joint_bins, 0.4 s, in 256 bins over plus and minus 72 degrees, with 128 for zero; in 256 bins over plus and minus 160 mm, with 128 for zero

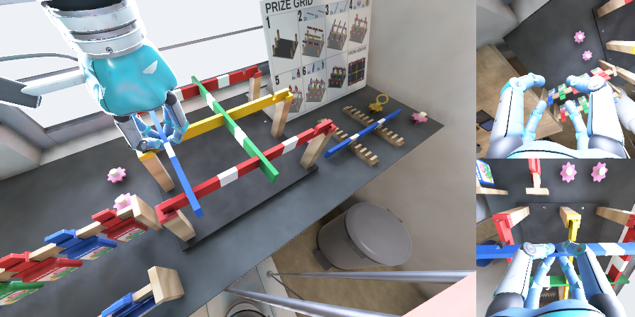R joints 89 17 -94 99 -98 70 -46, 346 19 931, 4 0 -100, 84 -55 4, 8, tips 0 -11 122, 11 0 122, 0 11 122, -11 0 122. L joints 62 70 -61 121 -94 88 0, 386 284 1016, 0 0 -100, 45 -89 -1, 49, tips 0 31 123, 31 0 123, 0 -31 123, -31 0 123. Torso joints 533. Base. Head -20 54. Camera 145 -25 1117, 55 -20 -81, -34 -94 0

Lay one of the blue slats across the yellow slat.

126 127 126 127 126 127 129 0 128 128 128 128 128 128 128 128 127 128 128 128 128 128 128 128 128 128 128 98 128 128 128 128 128 128 128 128 128 128 128 128 128 128 128 128 128 128
